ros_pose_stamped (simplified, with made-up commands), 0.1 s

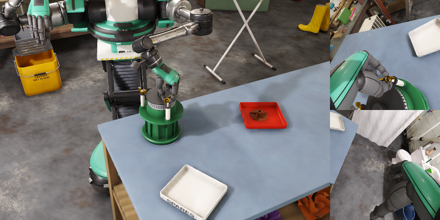R 362 -283 1241, 1 -1 -100, 100 0 1, 96, tips 15 -12 123, 21 106 124, 4 106 125, -13 107 122, -28 104 102. L 576 144 1054, 0 0 -100, -49 -87 0, 4, tips 15 -33 125, 16 -59 126, 7 -44 67, -10 -41 59, -22 -41 53. Base. Camera 1574 -8 1782, -78 11 -61, 13 99 1
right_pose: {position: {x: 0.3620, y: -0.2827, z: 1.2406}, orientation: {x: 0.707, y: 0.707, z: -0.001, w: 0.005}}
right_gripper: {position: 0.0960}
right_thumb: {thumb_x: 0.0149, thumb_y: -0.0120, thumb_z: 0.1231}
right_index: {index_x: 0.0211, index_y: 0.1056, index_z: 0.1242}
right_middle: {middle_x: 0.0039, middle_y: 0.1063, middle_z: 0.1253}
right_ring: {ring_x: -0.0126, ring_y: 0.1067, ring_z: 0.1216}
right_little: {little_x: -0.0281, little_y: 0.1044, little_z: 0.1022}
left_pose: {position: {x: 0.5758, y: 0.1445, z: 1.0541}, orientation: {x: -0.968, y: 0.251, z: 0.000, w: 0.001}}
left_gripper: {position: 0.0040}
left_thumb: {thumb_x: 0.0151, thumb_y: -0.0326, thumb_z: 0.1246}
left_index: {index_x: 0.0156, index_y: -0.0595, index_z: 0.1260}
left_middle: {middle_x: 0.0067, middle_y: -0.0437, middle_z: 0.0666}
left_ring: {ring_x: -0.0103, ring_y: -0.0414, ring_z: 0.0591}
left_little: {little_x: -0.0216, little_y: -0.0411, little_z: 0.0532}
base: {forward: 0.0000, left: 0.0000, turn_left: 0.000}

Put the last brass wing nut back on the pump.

right_pose: {position: {x: 0.3620, y: -0.2830, z: 1.2405}, orientation: {x: 0.707, y: 0.707, z: -0.001, w: 0.005}}
left_pose: {position: {x: 0.5760, y: 0.1449, z: 1.0532}, orientation: {x: -0.967, y: 0.254, z: -0.003, w: -0.001}}
left_gripper: {position: 0.0000}
left_thumb: {thumb_x: 0.0160, thumb_y: -0.0402, thumb_z: 0.1227}
left_index: {index_x: 0.0167, index_y: -0.0522, index_z: 0.1240}
left_middle: {middle_x: 0.0066, middle_y: -0.0436, middle_z: 0.0664}
left_ring: {ring_x: -0.0105, ring_y: -0.0416, ring_z: 0.0591}
left_little: {little_x: -0.0210, little_y: -0.0411, little_z: 0.0530}
base: {forward: 0.0001, left: 0.0000, turn_left: 0.000}
